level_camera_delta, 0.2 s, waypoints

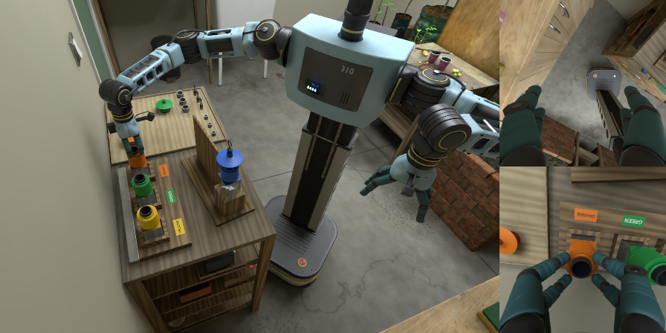R -354 725 726, 0 100 0, 48 0 -88, 30, tips 18 -25 131, 19 21 131, -19 21 131, -19 -24 131. L 373 556 421, 0 100 0, -84 0 54, 112, tips 19 66 131, 19 -66 131, -19 -66 131, -19 66 131. Base. Camera 1708, 4 74 68, 100 -5 0

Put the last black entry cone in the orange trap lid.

R499477508500500500499t500502500i500501500m500501500r500501500 L500500500 B500500500
